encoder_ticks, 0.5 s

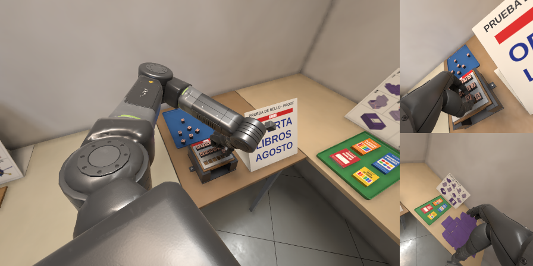R joints 133 21 -81 43 -94 101 -159, 539 -217 646, 0 0 -100, 100 0 0, 96, tips 15 -12 123, 21 106 124, 4 106 125, -13 107 122, -28 104 102. L joints 81 57 -99 128 56 -111 147, 350 310 123, 0 0 -100, -23 -97 0, 5, tips 15 -32 124, 16 -59 125, 7 -45 63, -10 -42 56, -22 -41 51. Torso joints 382. Base. Head 52 47. Camera 42 64 624, 42 54 -73, 79 -61 0
3556,2288,1122,2532,974,3195,244,96,15,-12,123,21,106,124,4,106,125,-13,107,122,-28,104,102,2964,2700,920,3503,2682,781,3724,5,15,-32,124,16,-59,125,7,-45,63,-10,-42,56,-22,-41,51,382,0,0,2048,2643,2578

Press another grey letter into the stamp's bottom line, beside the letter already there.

3556,2288,1122,2532,974,3195,244,96,15,-12,123,21,106,124,4,106,125,-13,107,122,-28,104,102,2943,2695,913,3490,2666,792,3738,0,17,-45,120,18,-46,121,7,-45,63,-10,-42,56,-21,-41,51,382,0,0,2048,2642,2578
